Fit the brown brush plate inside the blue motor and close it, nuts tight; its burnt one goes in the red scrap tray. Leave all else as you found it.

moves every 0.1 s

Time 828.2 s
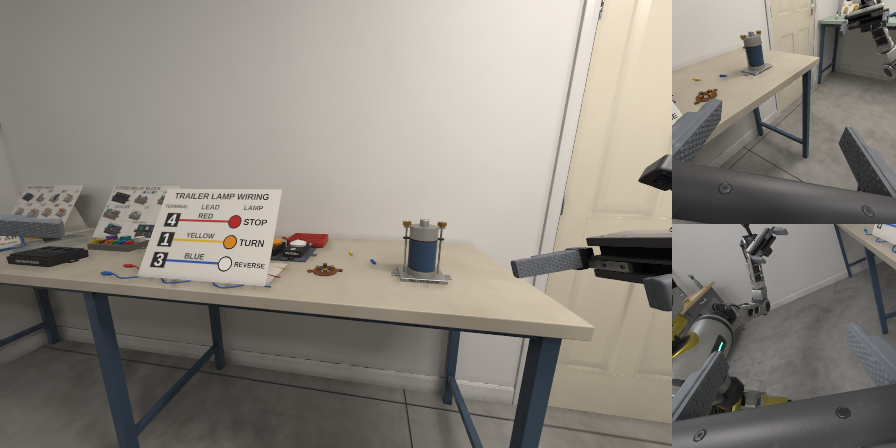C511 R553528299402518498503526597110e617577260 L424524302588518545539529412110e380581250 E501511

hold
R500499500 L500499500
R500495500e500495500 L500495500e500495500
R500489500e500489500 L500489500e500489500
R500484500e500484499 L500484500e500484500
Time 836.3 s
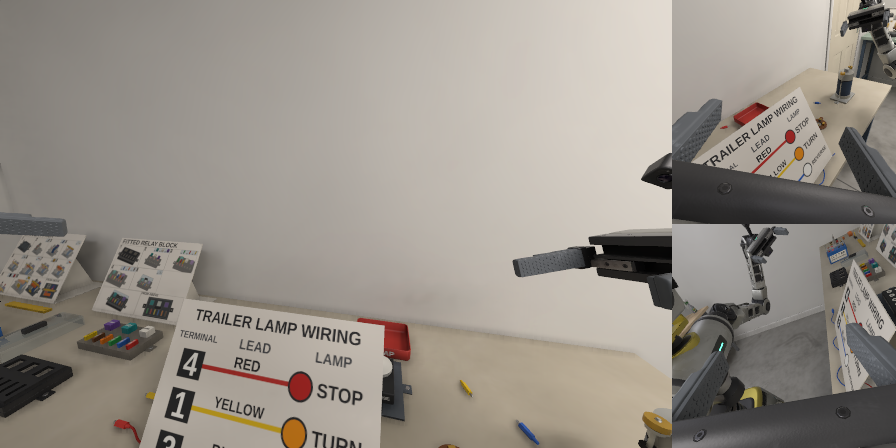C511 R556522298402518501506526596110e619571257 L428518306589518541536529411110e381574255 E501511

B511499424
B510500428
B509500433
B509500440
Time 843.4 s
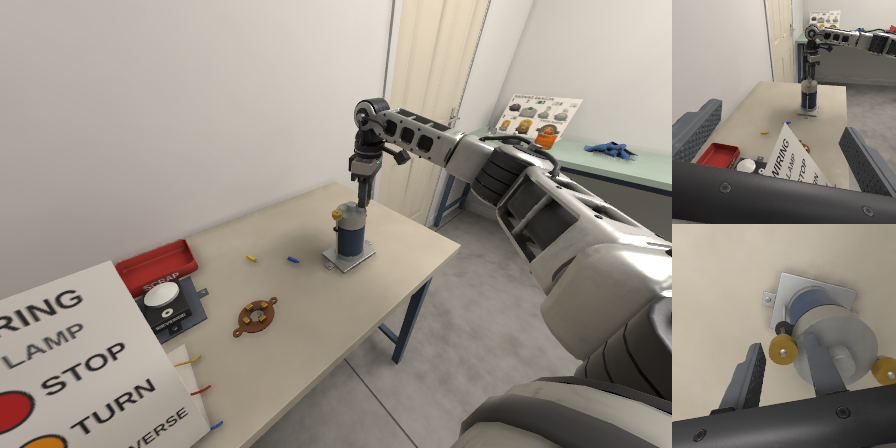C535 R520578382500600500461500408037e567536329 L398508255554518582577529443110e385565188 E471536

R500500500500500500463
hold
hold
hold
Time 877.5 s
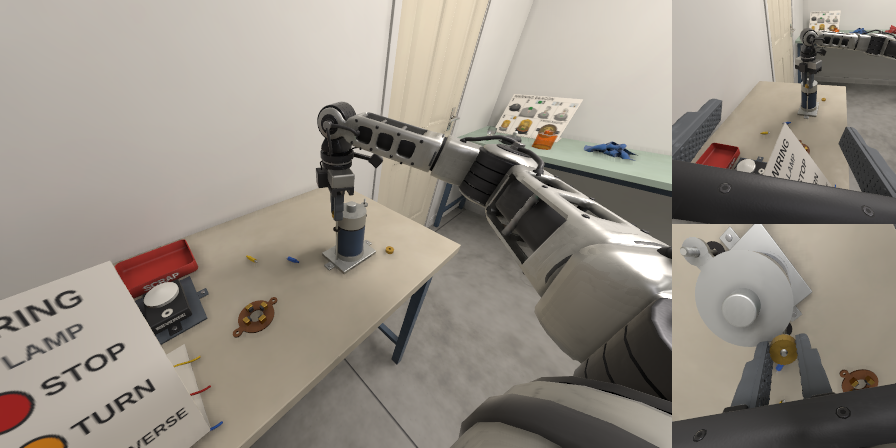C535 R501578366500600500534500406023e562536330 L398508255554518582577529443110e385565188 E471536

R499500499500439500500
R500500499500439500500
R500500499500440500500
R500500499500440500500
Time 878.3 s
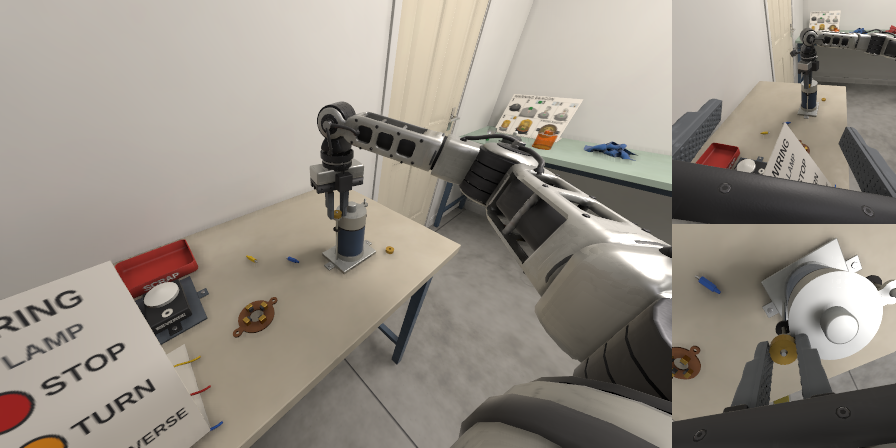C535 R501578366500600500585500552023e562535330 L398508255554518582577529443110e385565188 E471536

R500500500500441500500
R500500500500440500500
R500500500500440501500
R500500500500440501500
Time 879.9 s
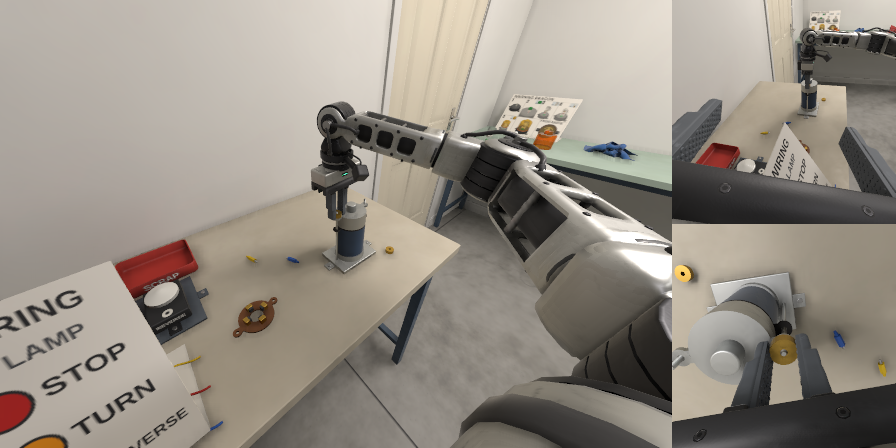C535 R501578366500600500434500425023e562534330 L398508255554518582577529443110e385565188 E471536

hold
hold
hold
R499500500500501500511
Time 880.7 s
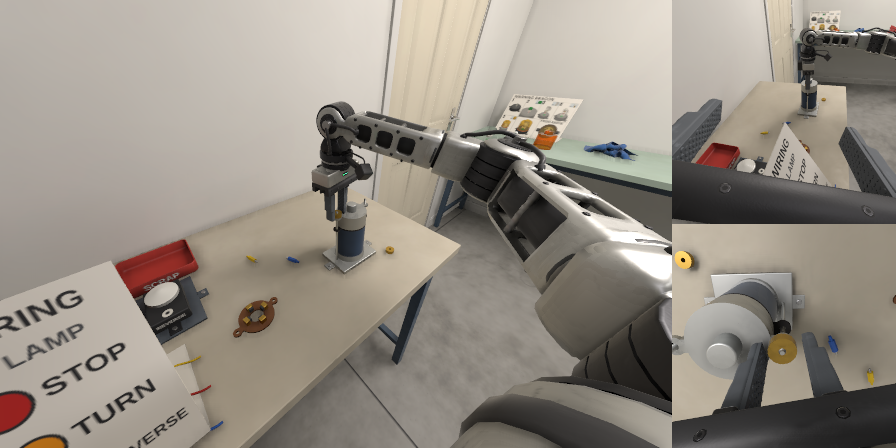C535 R501578366500600500439500421034e562534330 L398508255554518582577529443110e385565188 E471536

R501500500500537500500
R500500500500555500500
R500500500500560500500
R500500500500561500500
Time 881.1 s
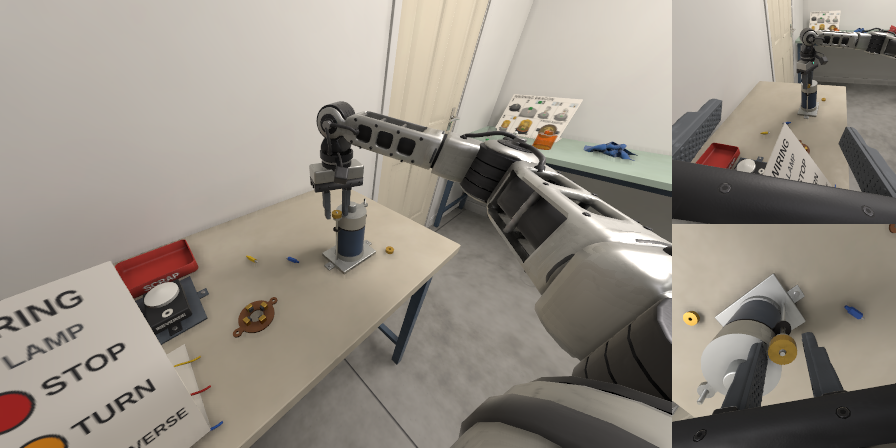C535 R501578366500600500402500478034e562534330 L398508255554518582577529443110e385565188 E471536

R500500500500561500500e502499500
R500501500500561500500
R500500500500561500500
R500500500500561500500
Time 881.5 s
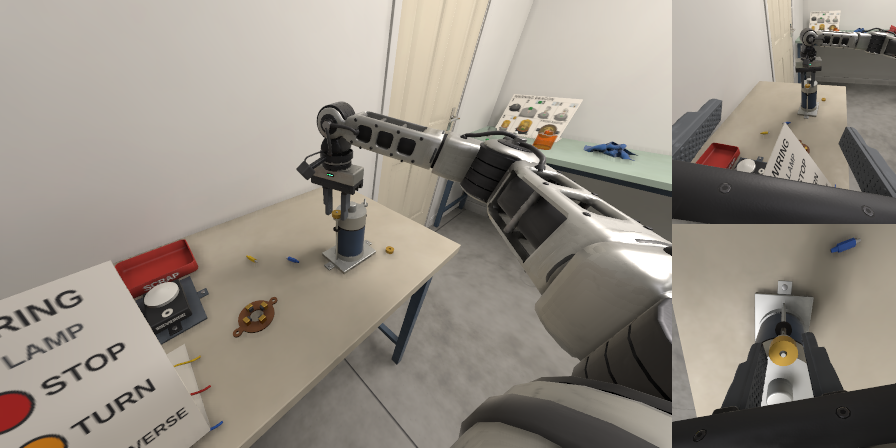C535 R501578366500600500422500563034e562534330 L398508255554518582577529443110e385565188 E471536

R500500500500561500500
R500500500500561500500
R500500500500561500500
R500500500500561500500
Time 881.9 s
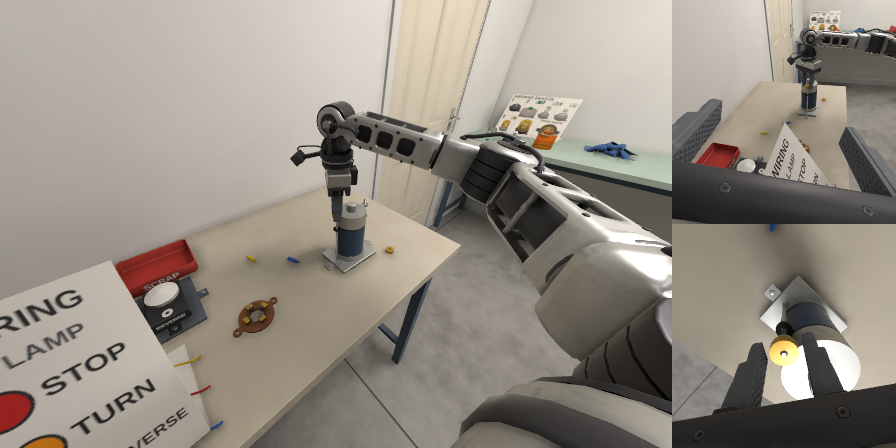C535 R501578366500600500501500600034e562535330 L398508255554518582577529443110e385565188 E471536

R500500500500560500500e502497500
R500500500500560500500
R500500500500561500500
R500500500500561500500
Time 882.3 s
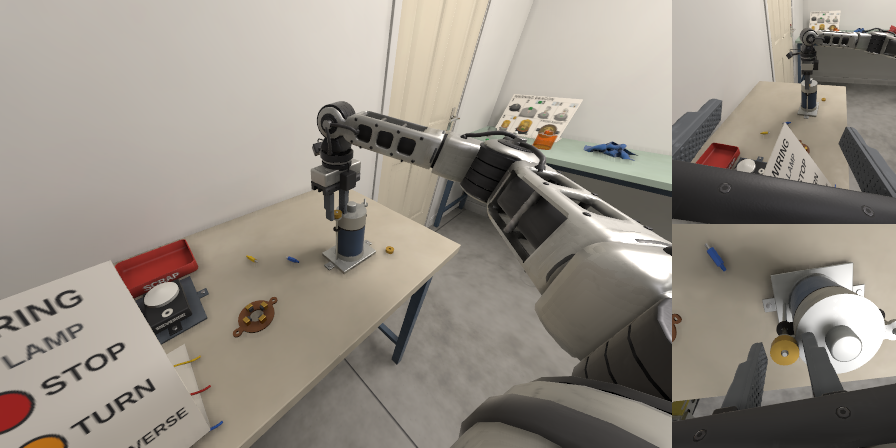C535 R501578366500600500578500562034e562534330 L398508255554518582577529443110e385565188 E471536

R500500500500561500500
R500500500500561500500
R500500500500561500500
R500500500500561500500
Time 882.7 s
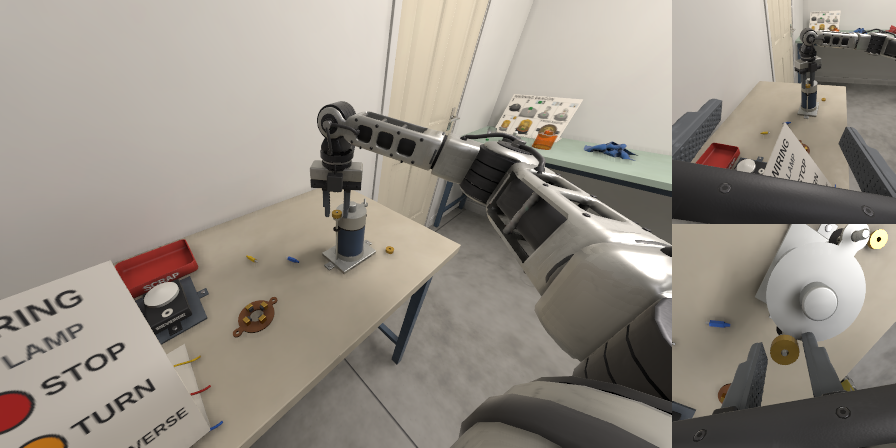C535 R501578366500600500597500478034e562535330 L398508255554518582577529443110e385565188 E471536

R500500500500561500500
R500500500500548500466
R500500500500524500500
hold
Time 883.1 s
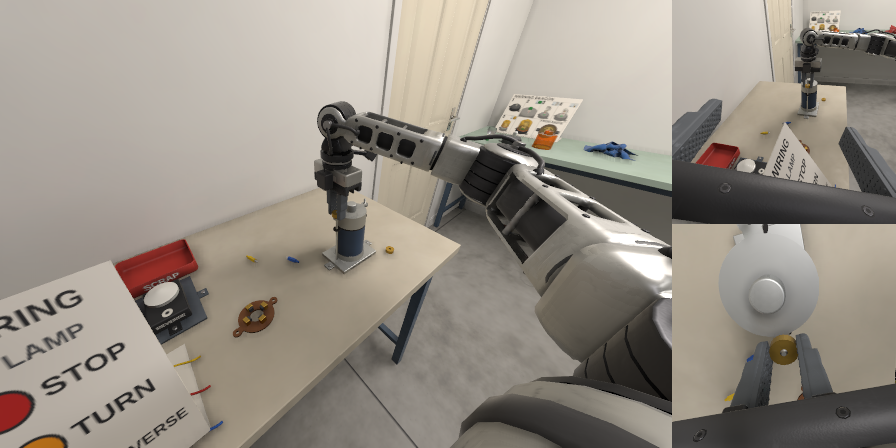C535 R501578366500600500563500423023e562536330 L398508255554518582577529443110e385565188 E471536

hold
R500500500500486500500
R500500500500462500500
R500500500500446500500
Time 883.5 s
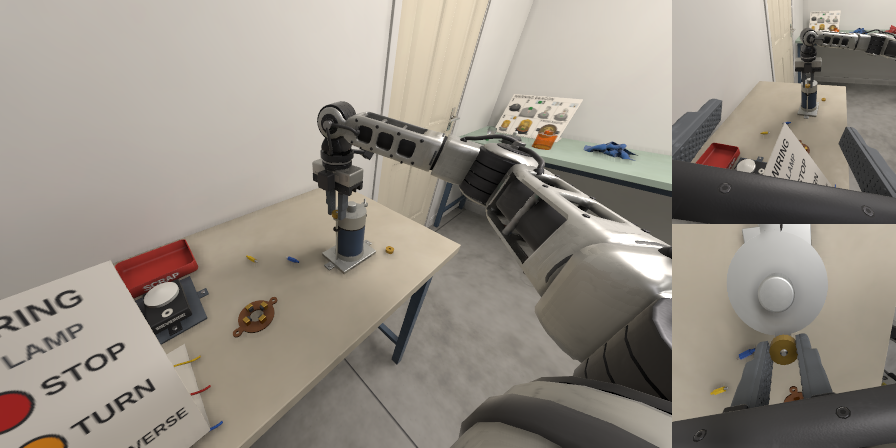C535 R501578366500600500580500440023e562535330 L398508255554518582577529443110e385565188 E471536

R499500500500440500500
R499500500500439500500
R499500500500439500500
R499500500500439500500
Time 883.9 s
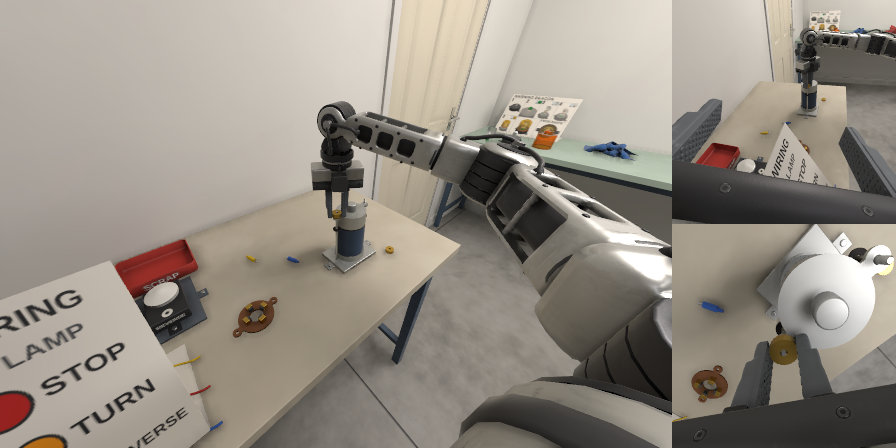C535 R501578366500600500597500525023e562535330 L398508255554518582577529443110e385565188 E471536

R499500500500439500500e501496500
R499500500500439500500
R499500500500439500500
R499500500500440500500
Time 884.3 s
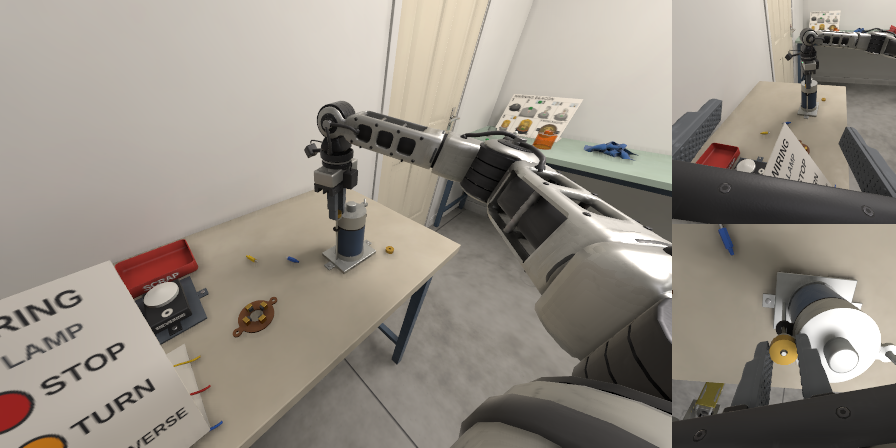C535 R501578366500600500541500591023e562534330 L398508255554518582577529443110e385565188 E471536

R499500500500440501500
R499500500500439501500
R499500500500439500500
R499500500500439500500
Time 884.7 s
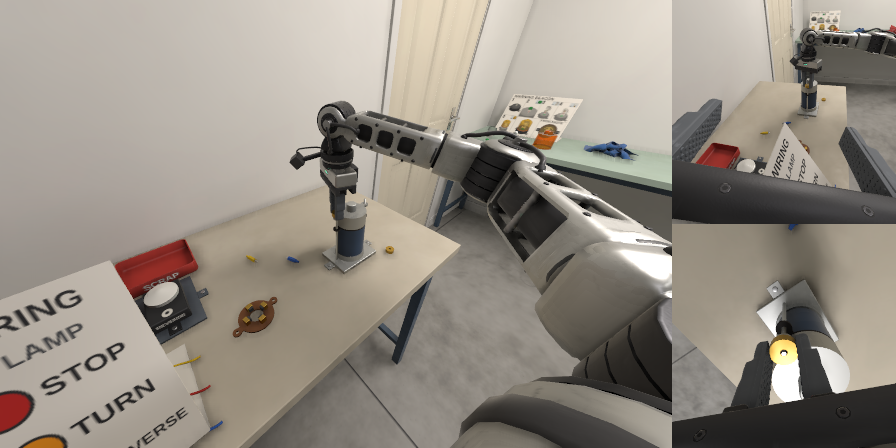C535 R501578366500600500455500589023e562534330 L398508255554518582577529443110e385565188 E471536

R499500500500439501500
R499500500500439501500
R499500500500439500500
R499500500500439500500
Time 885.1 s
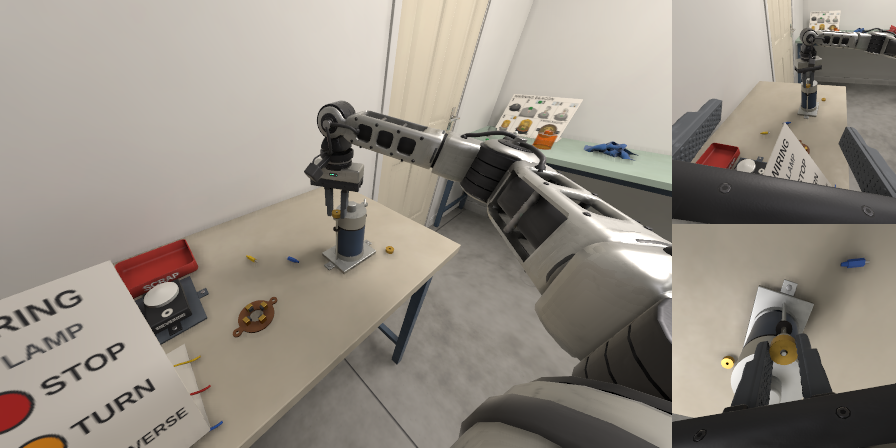C535 R501578366500600500402500521023e562534330 L398508255554518582577529443110e385565188 E471536

R499500500500439501500
R499500500500439500500
R499500500500439500500
R499500500500453500500
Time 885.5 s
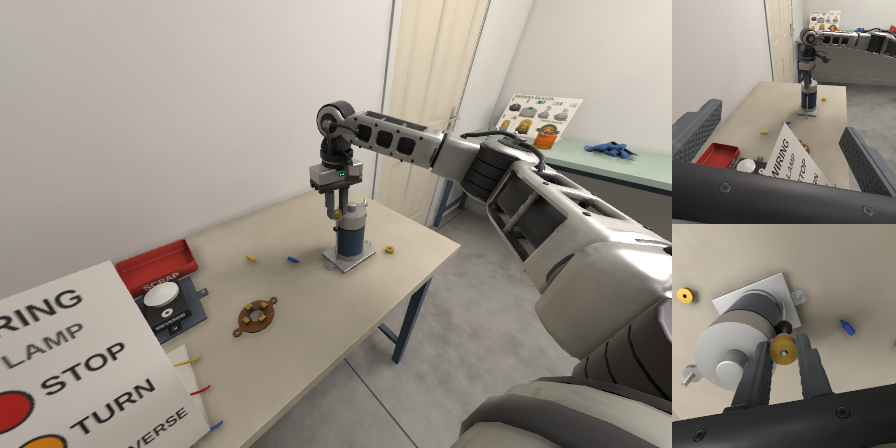C535 R501578366500600500423500436023e562534330 L398508255554518582577529443110e385565188 E471536

R499500500500477500500
R500500500500493501500
Re502497501
hold
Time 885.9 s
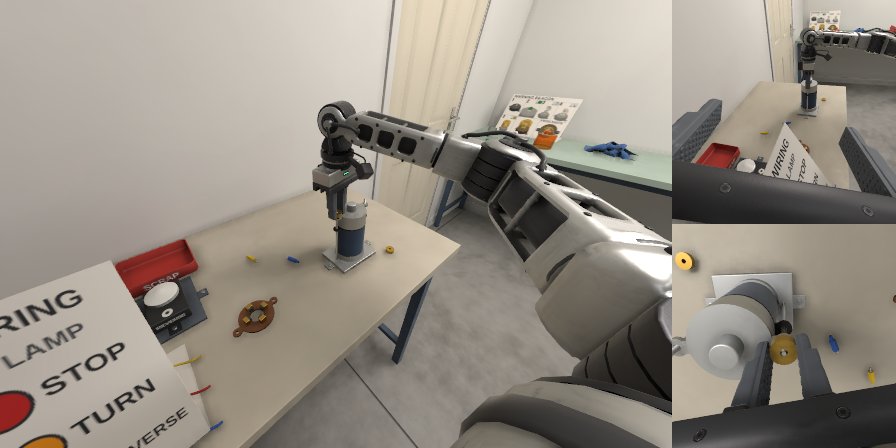C535 R501578366500600500438500421023e563534330 L398508255554518582577529443110e385565188 E471536

hold
hold
R499500500500501500511
hold
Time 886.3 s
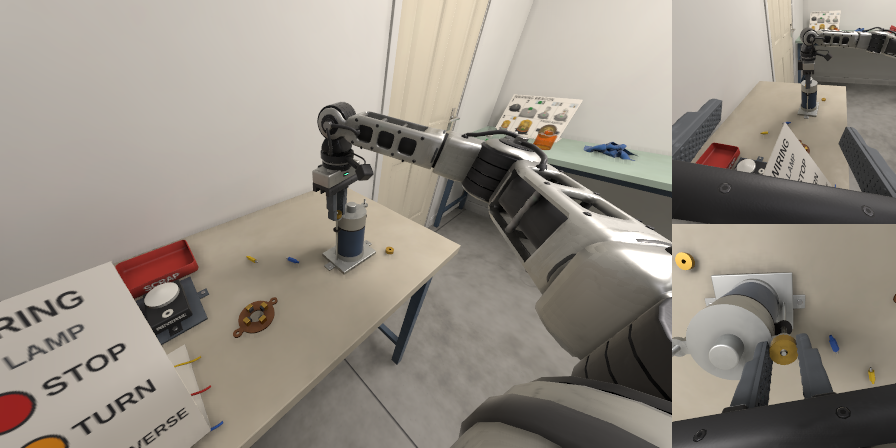C535 R501578366500600500438500422035e563534330 L398509255554518582577529443110e385565188 E471536

hold
hold
R501500500500513500500
R501500500500537500500
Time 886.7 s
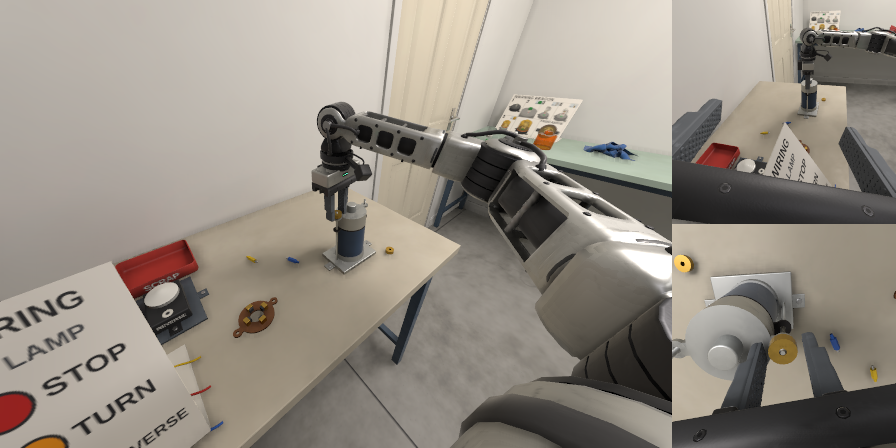C535 R501578366500600500432500427034e563534330 L398509255554518582577529443110e385565188 E471536

R500500500500554500500
R500500500500560500500
R500500500499561500500
R500500500499561500500
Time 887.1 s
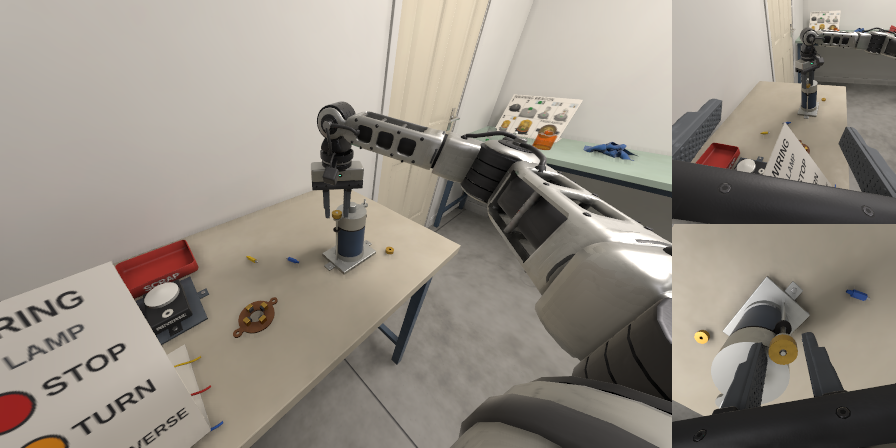C535 R501578366500600500400500502034e563534330 L398509255554518582577529443110e385565188 E471536

R500501500500561500500
R500500500500561500500
R500500500500561500500e502498500
R500500500500561500500
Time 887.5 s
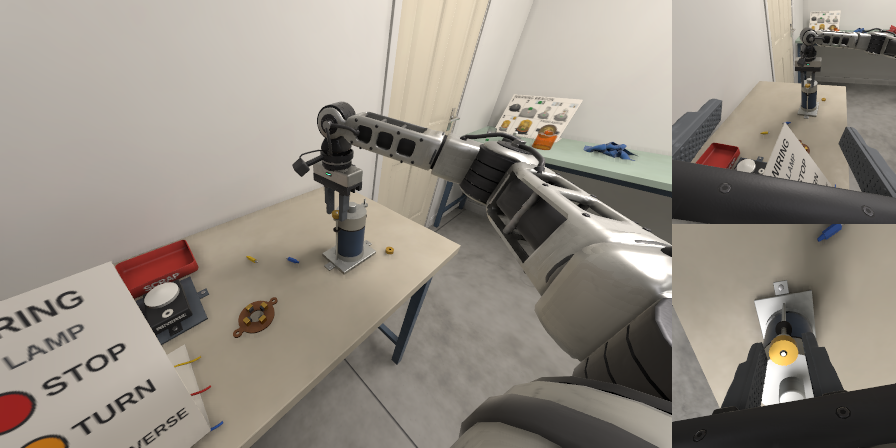C535 R501578366500600500439500579034e562534330 L398509255554518582577529443110e385565188 E471536

R500500500500561500500
R500500500500561500500
R500500500500561500500
R500500500500561500500
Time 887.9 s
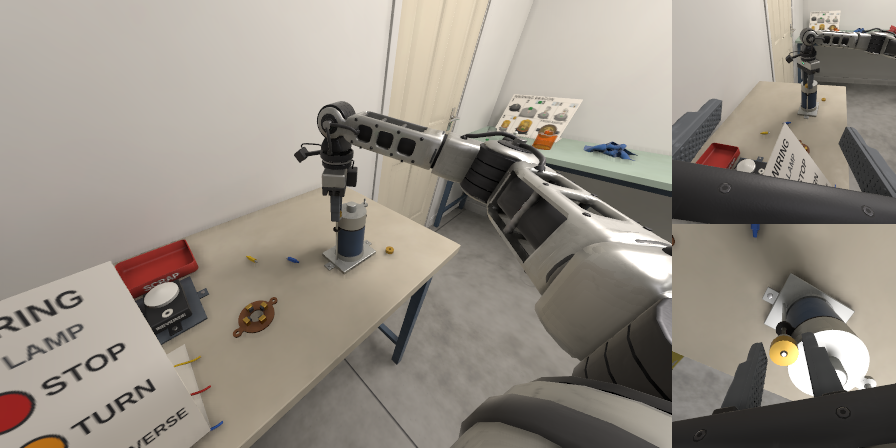C535 R501578366500600500524500597034e562534330 L398508255554518582577529443110e385565188 E471536

R500500500500561500500
R500500500500561500500
R500500500500560500500
R500500500500560500500
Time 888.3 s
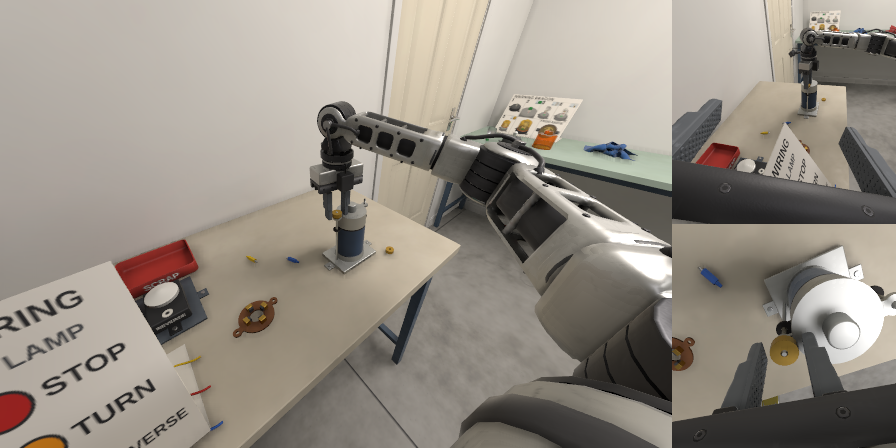C535 R501578366500600500591500542034e562535330 L398508255554518582577529443110e385565188 E471536

R500500500500561500500e501498500
R500500500500561500500
R500500500500561500500
R500500500500561500500
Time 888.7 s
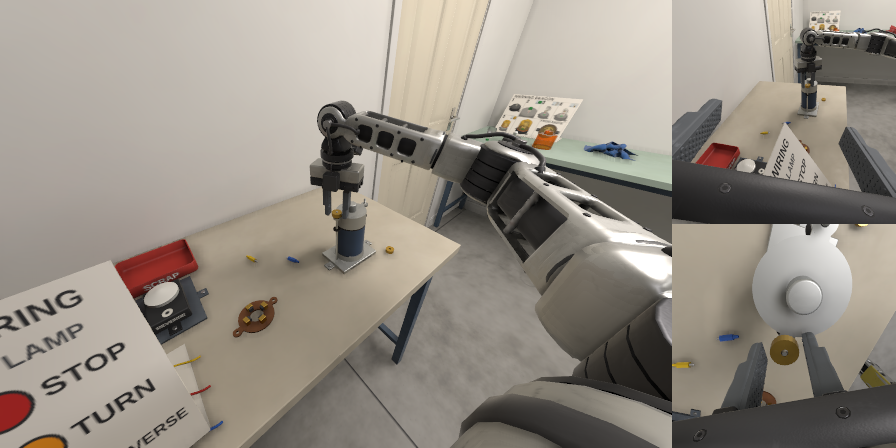C535 R501578366500600500589500455034e563535330 L398508255554518582577529443110e385565188 E471536

R500500500500548500466
R500500500500524500500
hold
hold
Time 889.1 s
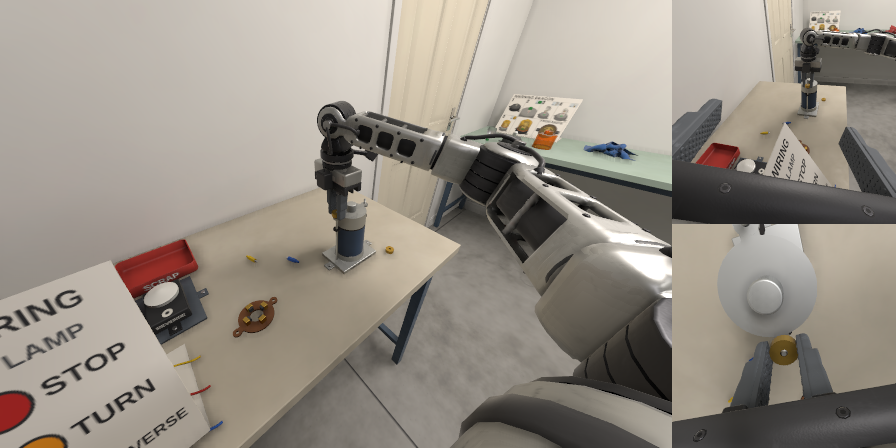C535 R501578366500600500562500421024e562535330 L398508255554518582577529443110e385565188 E471536

R499500500500486500500
R499500500500462500500
R499500500500446500500
R499500500500440500500
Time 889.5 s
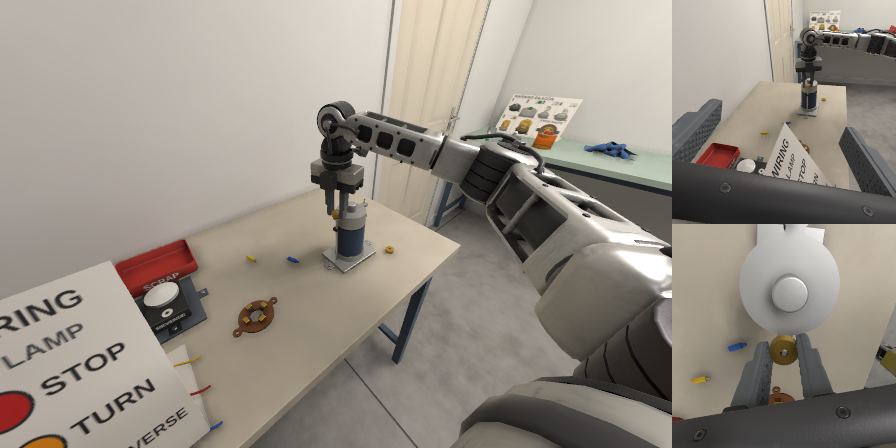C535 R501578366500600500590500457024e562535330 L398508255554518582577529443110e385565188 E471536

R499500500500439500500
R500500500500439500500
R500500500500439500500
R499500500500439500500
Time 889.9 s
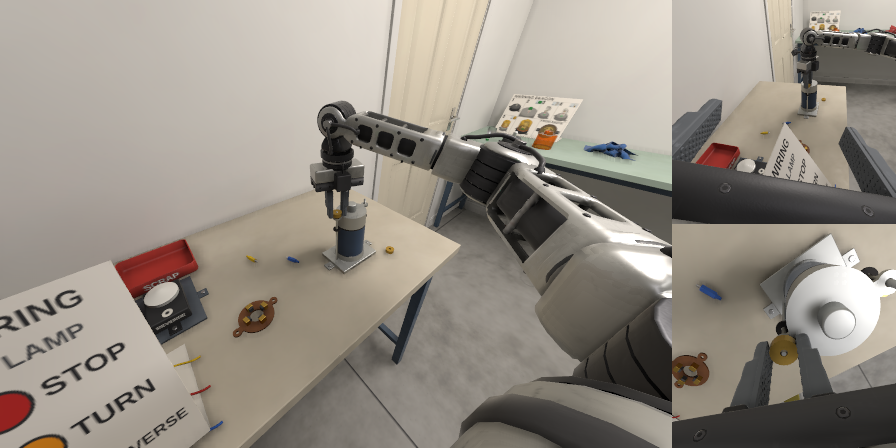C535 R501578366500600500590500544024e562535330 L398508255554518582577529443110e385565188 E471536

R499500500500439500500
R499500500500439500500
R500500500500439500500
R500500500500439500500e501496501
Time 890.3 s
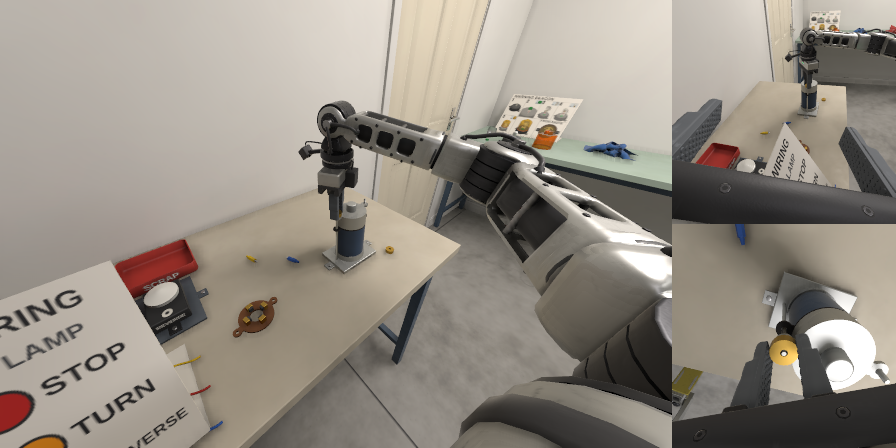C535 R501578366500600500521500598024e562535330 L398508255554518582577529443110e385565188 E471536

R500500500500439500500
R500500500500439500500
R499500500500439500500
R499500500500439500500
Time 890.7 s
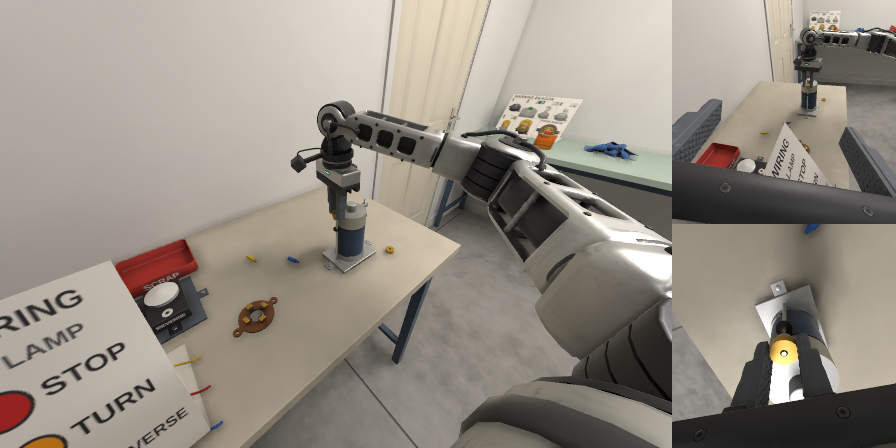C535 R501578366500600500437500578024e562534330 L398508255554518582577529443110e385565188 E471536

R499500500500439500500
R500500500500439500500
R500500500500439501500
R499500500500439500500
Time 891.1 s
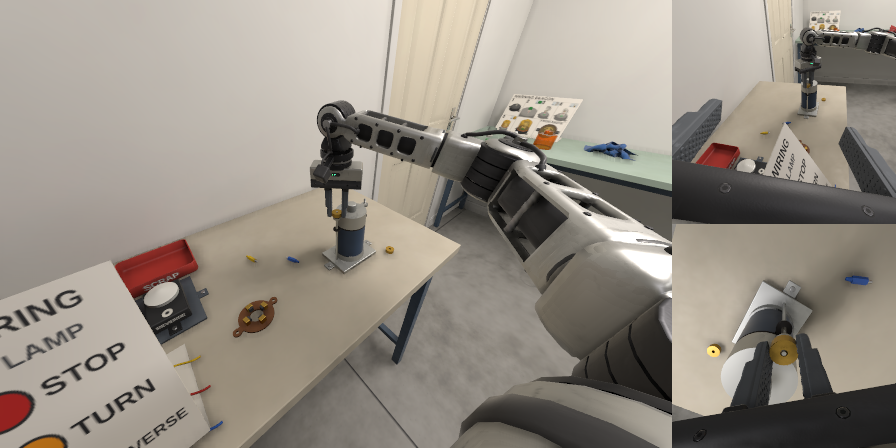C535 R501578366500600500400500499024e563534330 L398508255554518582577529443110e385565188 E471536

R499500500500439500500
R499500500500439501500
R499500500500452500500
R499500500500476500500
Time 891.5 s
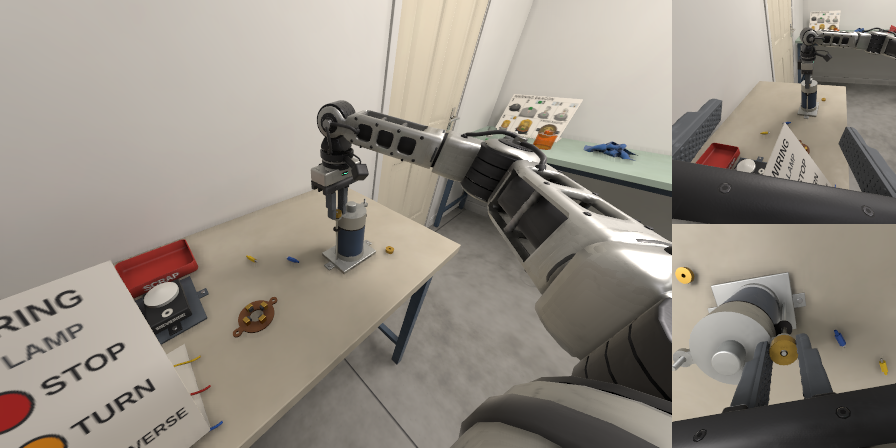C535 R501577366500600500433500426024e562534330 L398508255554518582577529443110e385565188 E471536

hold
hold
R499500500500500501510
hold
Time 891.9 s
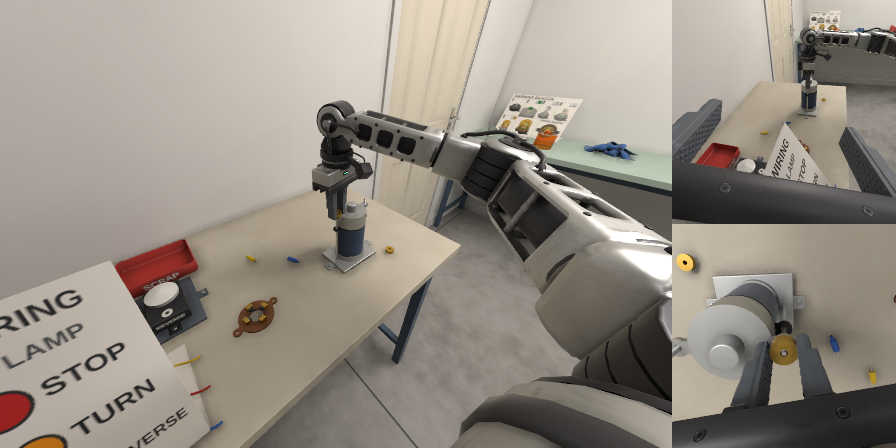C535 R501577366500600500438500422029e562534330 L398508255554518582577529443110e385565188 E471536

hold
hold
R501500500500504500500
R501500500500525500500
